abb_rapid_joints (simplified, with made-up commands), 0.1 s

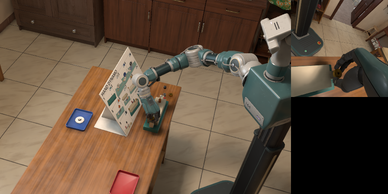R joints 13 62 -23 85 98 -87 -104, 388 -359 99, 0 -2 -100, -27 96 -2, 17, tips 14 30 124, 24 62 125, 6 63 125, -10 42 56, -22 42 51. Torso joints 804. Base. Camera 969 752 1481, -31 -64 -70, -92 38 6
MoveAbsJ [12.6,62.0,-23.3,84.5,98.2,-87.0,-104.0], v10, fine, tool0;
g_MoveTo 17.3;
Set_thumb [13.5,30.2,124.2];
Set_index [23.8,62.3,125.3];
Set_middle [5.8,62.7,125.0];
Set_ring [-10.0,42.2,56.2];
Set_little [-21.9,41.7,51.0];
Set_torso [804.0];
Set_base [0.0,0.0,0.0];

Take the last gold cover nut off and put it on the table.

MoveAbsJ [10.0,63.0,-20.9,88.4,99.2,-81.9,-94.8], v200, fine, tool0;
g_MoveTo 2.4;
Set_thumb [16.5,40.2,121.2];
Set_index [23.1,56.2,123.2];
Set_middle [5.8,57.9,122.8];
Set_ring [-10.0,43.2,55.2];
Set_little [-21.6,41.7,50.8];
